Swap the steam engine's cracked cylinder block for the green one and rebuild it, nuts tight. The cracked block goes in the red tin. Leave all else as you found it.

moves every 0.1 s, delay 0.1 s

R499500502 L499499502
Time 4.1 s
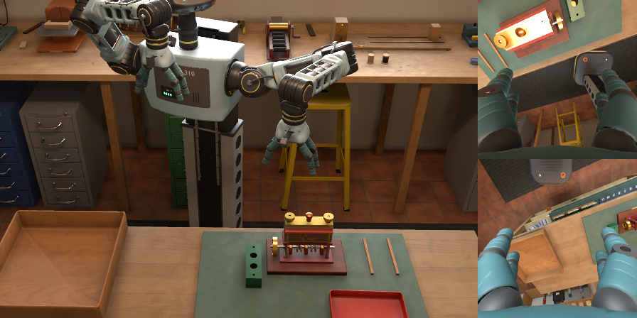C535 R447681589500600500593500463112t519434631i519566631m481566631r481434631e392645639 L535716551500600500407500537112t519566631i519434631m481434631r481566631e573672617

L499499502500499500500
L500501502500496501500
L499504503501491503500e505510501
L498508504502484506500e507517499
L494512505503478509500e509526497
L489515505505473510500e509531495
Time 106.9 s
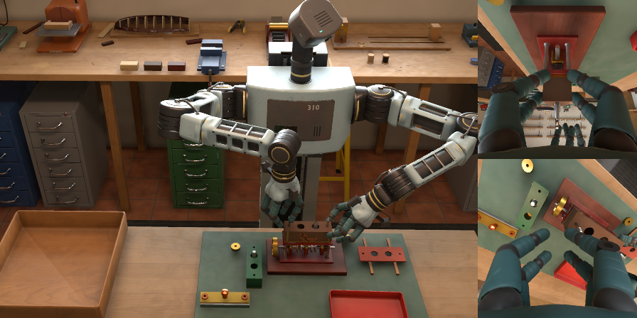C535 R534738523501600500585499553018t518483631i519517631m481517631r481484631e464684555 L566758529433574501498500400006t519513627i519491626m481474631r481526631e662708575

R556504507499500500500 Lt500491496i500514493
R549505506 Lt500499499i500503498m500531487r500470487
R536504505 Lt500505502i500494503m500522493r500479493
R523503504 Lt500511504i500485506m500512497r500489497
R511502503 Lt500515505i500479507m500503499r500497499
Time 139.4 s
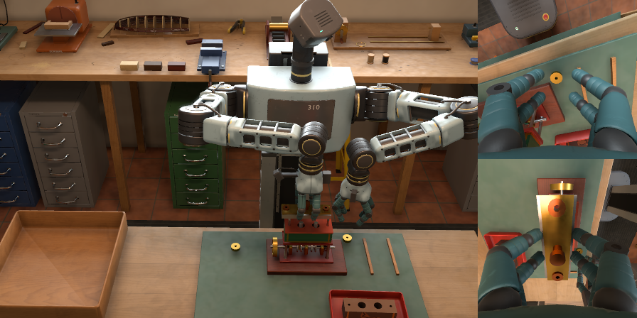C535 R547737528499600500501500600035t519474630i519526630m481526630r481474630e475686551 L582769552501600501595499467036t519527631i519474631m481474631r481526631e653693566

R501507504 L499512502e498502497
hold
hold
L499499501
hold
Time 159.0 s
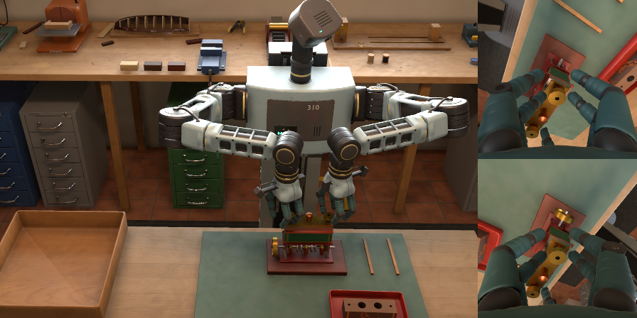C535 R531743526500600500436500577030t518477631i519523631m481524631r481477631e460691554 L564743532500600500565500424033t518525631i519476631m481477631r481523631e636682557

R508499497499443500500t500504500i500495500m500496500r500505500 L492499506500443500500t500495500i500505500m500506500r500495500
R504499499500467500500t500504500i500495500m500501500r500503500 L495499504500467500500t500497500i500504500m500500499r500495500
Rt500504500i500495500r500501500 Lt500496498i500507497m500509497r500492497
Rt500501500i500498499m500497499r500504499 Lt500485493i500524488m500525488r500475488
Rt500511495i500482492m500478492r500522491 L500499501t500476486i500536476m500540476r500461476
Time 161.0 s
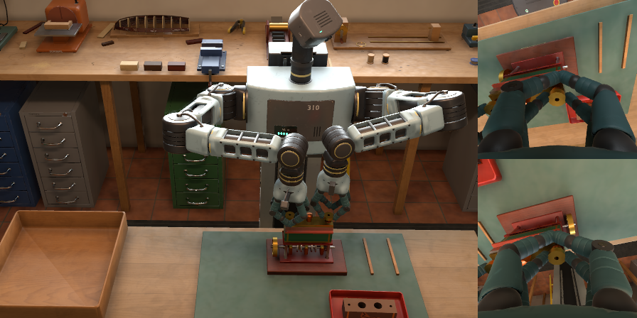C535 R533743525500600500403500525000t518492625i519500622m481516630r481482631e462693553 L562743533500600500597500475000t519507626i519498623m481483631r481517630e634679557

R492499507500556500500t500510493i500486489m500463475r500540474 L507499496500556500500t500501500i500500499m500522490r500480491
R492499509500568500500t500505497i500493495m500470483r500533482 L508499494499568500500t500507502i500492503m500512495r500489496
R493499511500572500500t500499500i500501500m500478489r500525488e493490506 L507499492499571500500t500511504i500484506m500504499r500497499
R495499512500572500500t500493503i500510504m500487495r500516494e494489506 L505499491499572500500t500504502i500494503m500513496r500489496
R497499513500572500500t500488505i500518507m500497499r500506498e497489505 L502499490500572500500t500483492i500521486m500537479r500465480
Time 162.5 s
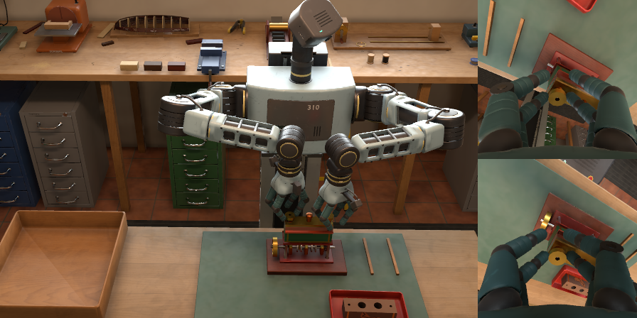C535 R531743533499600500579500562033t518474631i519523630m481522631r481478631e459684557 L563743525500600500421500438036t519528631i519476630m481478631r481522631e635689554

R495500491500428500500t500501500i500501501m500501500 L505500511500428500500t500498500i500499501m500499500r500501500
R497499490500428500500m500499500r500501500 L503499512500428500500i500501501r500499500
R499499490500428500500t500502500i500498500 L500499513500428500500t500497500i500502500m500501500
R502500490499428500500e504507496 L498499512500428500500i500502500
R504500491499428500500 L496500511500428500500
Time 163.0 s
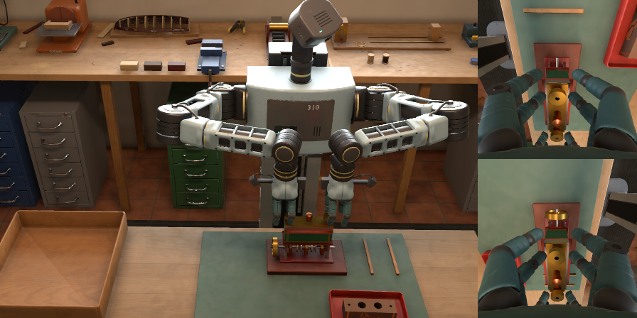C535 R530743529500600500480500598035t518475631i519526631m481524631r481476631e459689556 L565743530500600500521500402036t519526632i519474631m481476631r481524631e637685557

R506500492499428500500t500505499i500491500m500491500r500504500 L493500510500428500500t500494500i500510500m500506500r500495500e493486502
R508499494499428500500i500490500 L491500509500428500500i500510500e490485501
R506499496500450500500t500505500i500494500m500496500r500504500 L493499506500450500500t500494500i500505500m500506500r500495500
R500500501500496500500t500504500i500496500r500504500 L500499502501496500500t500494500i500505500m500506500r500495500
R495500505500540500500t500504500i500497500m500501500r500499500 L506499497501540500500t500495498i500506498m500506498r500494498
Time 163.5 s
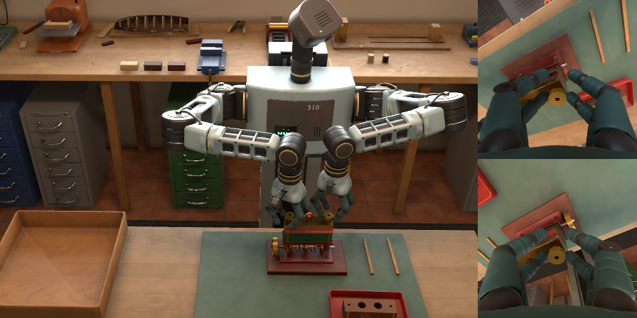C535 R532743525500600500408500539021t518480631i519517631m481518631r481479631e462692554 L562743533501600499592499461021t519519632i519482631m481481632r481520632e634680557

R492500508499564500500t500505500r500499500 L508500494500564500500t500484493i500524489m500524489r500475489
R493499510500571500500t500508497i500487495m500485495r500515495 L507500492500571500500t500476486i500536477m500539476r500461476
R495499511500572500500t500522488i500467480m500464479r500537480e494490506 L505499491500572500500t500478487i500533477m500541473r500460474e503511497
R497499512500572500500t500531478i500456461m500451459r500551460 L502499490500572500500t500487492i500520486m500537477r500464478e500509497
R500499513500573500500t500524484i500466470m500453461r500548462 L500499490499572500500t500494496i500512492m500529484r500472485e498509496
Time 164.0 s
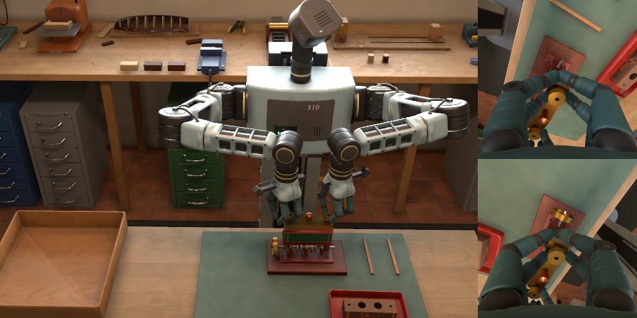C535 R530743529500600500480500598000t518492627i519503625m481516630r481481630e458688556 L565743530500600500520500402000t519507627i519497625m481483631r481517631e637686556

R502499512500573500500t500517489i500474478m500457468r500543469 L497499490499573500500t500500499i500503498m500521491r500480492e496510494
R504499512500573500500t500512493i500481486m500463477r500537477 L495499491499573500500t500506502i500493502m500511496r500490496e495509494
R506499510500572500500t500509494i500485488m500466479r500534480 L493499492500572500500t500507503i500491503m500509497r500492497e492508493
R508499508500572499500t500499499i500498497m500479490r500522490 L491499494500572500500t500509503i500487504m500504498r500496498e491509493
R505499505501550499500t500486504i500517505m500498499r500503499 L493499497500550500500t500511503i500484505m500497500r500502500e493506495
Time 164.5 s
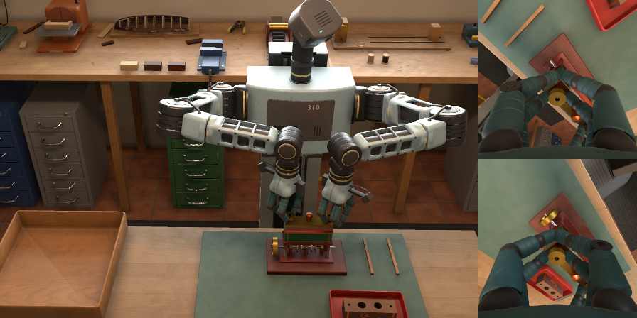C535 R532743533499600500579501561000t518492626i519502624m481516630r481482630e460683557 L564743525500600501421500439006t519514629i519491627m481482631r481519631e634689553

R499499502501503500500t500481506i500525507m500507501r500495501 L499500501500503500500t500510502i500485503m500495500r500505500e500501500
R493499498500460500500t500485504i500522506m500507500r500494500 L505499505499460500500i500490502m500495500e506496504
R491499495500436500500i500513503m500506501r500494501 L508499508499436500500t500503500e508493506
R493499493500429500500t500499500i500504501m500503500r500497500 L507499510500429500500e507492506
R495500491500428500500m500501500r500499500 L505500511500428500500e506492506
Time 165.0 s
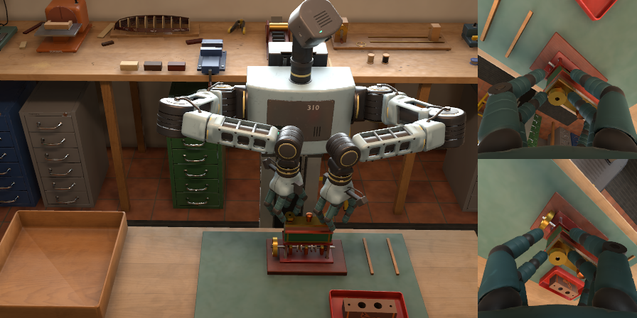C535 R530743532500600500563500577035t518474631i519525631m481524631r481476631e458685557 L564743526500600500437500423033t519525631i519476631m481477631r481523631e636688555

R497500490500428500500t500501500m500499500 L503500512500428500500t500499500i500501500e504491505
R499500489499428500500t500501500i500499500r500501500 L501500513500428500500e502489505
R502500490499428500500 L498499512500428500500
R505500491499428500500t500501500 L495499511500428500500
R507500493500428500500t500510500i500490500m500495500r500505500 L493499510500428500500t500495500i500505500m500505500r500495500
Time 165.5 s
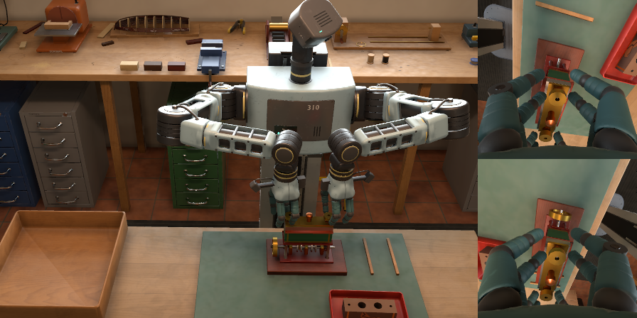C535 R530743527500600500458500591034t518475631i519525631m481524631r481476631e459690555 L565743531500600499542499409032t519524631i519476631m481476631r481524631e636683557

R508499494500428500500t500510500 L491500509500428500500
R507499496499439500500t500505500i500495500m500495500r500505500 L492500506500439501500t500495500i500505500m500505500r500495500
R505499498499462500500t500503500i500496500m500495500r500502500 L495499504500462501500t500495500i500505500m500505500r500495500
Rt500503499i500495498m500495498r500505498 Lt500495500i500505500m500502500r500495500
Rt500514494i500479491m500479491r500522491 Lt500497499i500506498m500507498r500493498
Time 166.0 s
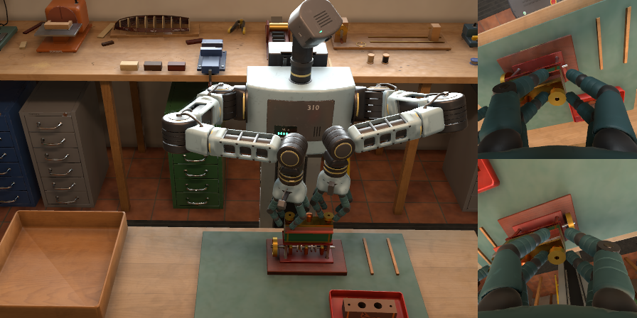C535 R533743525500600500403500526017t518484631i519516631m481519632r481479631e462693553 L562743533500600499597500474019t519517631i519482631m481480632r481519631e634680557

Rt500524487i500465478m500464478r500538478 Lt500486493i500522489m500525488r500475488
Rt500525485i500464473m500458471r500543471 L499500501500500500500t500477487i500535477m500540475r500461475
Rt500516490i500476482m500462475r500539475 Lt500478487i500533477m500542472r500459472
Rt500510494i500484489m500469483r500531483 Lt500486492i500521485m500539476r500462476
R498499503500511499500t500504498i500493495m500477490r500523490e499497501 L501499500500511500500t500492496i500513492m500531483r500470483
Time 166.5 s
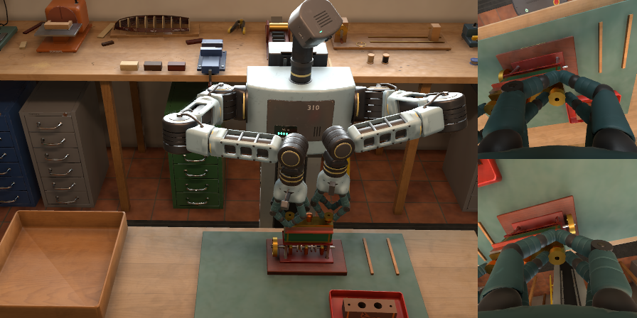C535 R533743525500600499403500525000t518494627i519503626m481517630r481482630e462693553 L562744533500600499597500475000t519507626i519497625m481483631r481517631e634680557

R494499504500534499500t500497501i500502500m500486495r500514495 L505499499500534500500t500499499i500504497m500523490r500478490
R492499506500556500500t500491503i500511504m500496499r500504499 L508499497500556500500t500505502i500495502m500513495r500487495
R491500509500568500500i500511504m500497499r500504499 L508499494500568500500t500511504i500486505m500504499r500497499e507511499
R493500511500571500500t500498501i500503501m500491497r500510497 L507499492500572500500e504510498
R495500512501572500500t501515493i500480489m500472486r500530486 L505499491499572500500t500495497i500506496m500521491r500480491e501510497
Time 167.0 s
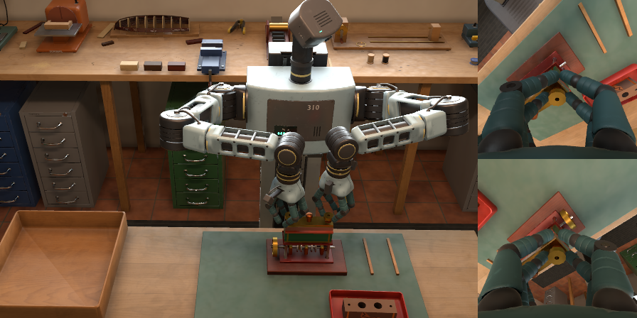C535 R531743527500600499440501580011t518485629i519512629m481518631r481480631e459690555 L564743531499600500561500421009t519515629i519490628m481481631r481518631e637684557

R497499512501572500500t501529482i500461469m500455466r500546466e498489504 L502500490499573500500t500477487i500531479m500540475r500461475e500511496
R499499512501572500500t500531476i500459459m500450452r500552451e499488504 L500500490499572500500t500465475i500544458m500552452r500449453
R502499512500572500500t500523483i500468470m500453459r500549459 L497499490499572500500t500474479i500535464m500552449r500449450
R504499512500573500500t500517488i500475479m500458468r500544468 L495499491499572500500t500479485i500529473m500549457r500452458
R506499510500573500500t500514490i500478482m500461472r500541472 L493499493499572500500t500482488i500525478m500547462r500454463
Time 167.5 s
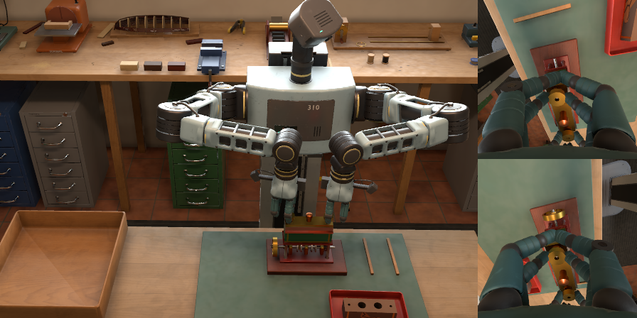C535 R530744532499600499545501589000t519494626i519503624m481516630r481482631e459685557 L565744527499600500455500411000t519507625i519499623m481483631r481516630e636688555

R507499509501572500500t500502498i500493495m500475487r500527486 L491499494499572500500t500495497i500509493m500532481r500468482
R505499506500550500500t500486504i500516505m500497498r500505498 L493499497500550500500t500513504i500485505m500507497r500494497
R499499502500503500500t500479506i500526508m500507501r500495501 L499499501500504500500t500521506i500473508m500494500r500506500
R493499498500460500500i500525507m500507501r500494501 L505499505499460500500m500493501r500507501e504494504
R491499495500436500500t500491502i500515503m500506500r500494500e493510500 L508499508499436500500t500510503i500484505m500493501r500507501e508491507
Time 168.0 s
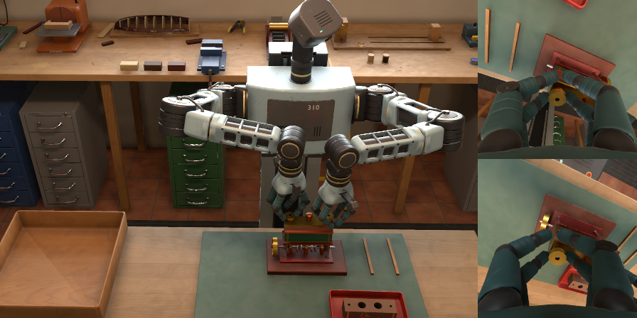C535 R532743534499600500589501545024t519478630i519518629m481520631r481480631e460684557 L563744524500600501411500455023t519522630i519483628m481480631r481520630e634690553

R493500493500429500500i500505501m500503500e495510499 L507499510500429500500t500502501i500494502m500496501r500504501e508490507
R495500491500428500500t500501500m500501500r500499500e498510498 L505500511500428500500t500499500i500499501m500499500r500501500e506491506
R497500490500428500500t500502500i500499500e500511496 L503500512500428500500t500498500i500501500m500501500r500499500e504491505
R499500490500428500500i500498500m500499500e502511496 L501500513500428500500t500498500i500502500e501490504
R502499490500428500500t500502500e505509495 L498499513501428500500t500498500e499490503
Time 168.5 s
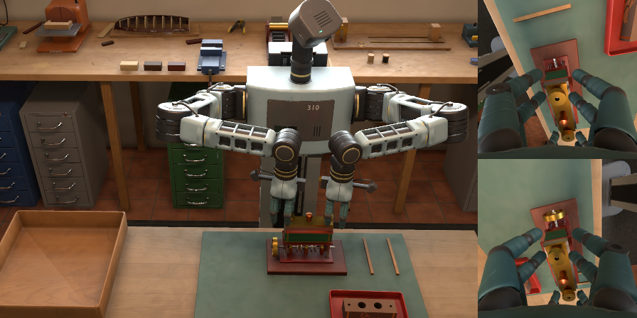C535 R530743530500600500502500600037t519474631i519527631m481524631r481476631e458688556 L565744529499600499499499400037t519526631i519473631m481476631r481524631e637685556

R505500491499428500500 L495499512501428500500e496489502
R507499492499428500500t500510500i500491500m500495500r500505500 L493499510501428500500t500490500i500509500m500506500r500495500e493488501
R508500494499427500500i500490500 L491499508500428500500t500495500i500510500
R506499496500450500500t500505500i500496500m500495500r500505500 L494499505500450500500t500494500i500505500m500506500r500495500
R500500501500497500500t500504500i500495500m500495500r500505500 L500499501500497500500t500495500i500505500m500506500r500495500
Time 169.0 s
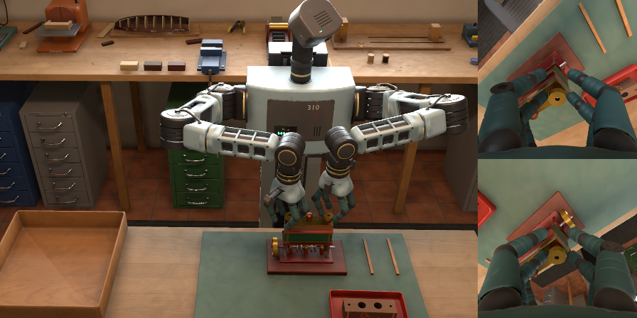C535 R532743525500600500411500546019t519483631i519518631m481520631r481479631e462692554 L563743533500600499589499454022t519519632i519482631m481480632r481520631e634680557

R494499505500540500500m500495500r500501500 L506500497500540500500t500495498i500505498m500507497r500494498
R492500508499564500500t500508497i500488496m500488496r500513496 L508500494500564500500t500485493i500522490m500524489r500477490
R493500510500571500500t500517491i500474486m500473486r500529486 L507500493500571500500t500477487i500535479m500538477r500463478
R495500511500572500500t500522488i500468480m500466479r500537479e495490505 L505499491500572500500t500479488i500532479m500540475r500461476
R497499512500572500500t500513493i500480488m500471484r500532483 L503499490500572500500t500488493i500520486m500537478r500465479
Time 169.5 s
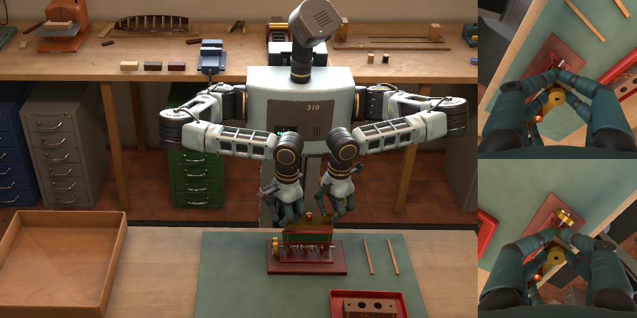C535 R530744527500600499449500586000t519492628i519507628m481517631r481481631e459691555 L565744531500600500551500414000t519507627i519496626m481482631r481517631e637684557

R499499512500572500500t500505497i500491495m500478489r500525488 L500499490500572500500t500494497i500511493m500529485r500473486e498508496
R502499512500573500500t500499501i500500499m500487495r500515494 L497499490499572500500t500501500i500502498m500520491r500482492e495507495
R504499511501573500500t500492503i500510503m500497499r500505498 L495499491499572500500t500507502i500493502m500510496r500491497e493507494
R506499511501572500500t500492503i500511504m500498499r500504499 L493499492499572500500t500508503i500491503m500508497r500493498e491508493
R508499509500572500500t500490503i500512504m500501500r500501500 L491499494500572500500t500510503i500487504m500503499r500497499e491509493
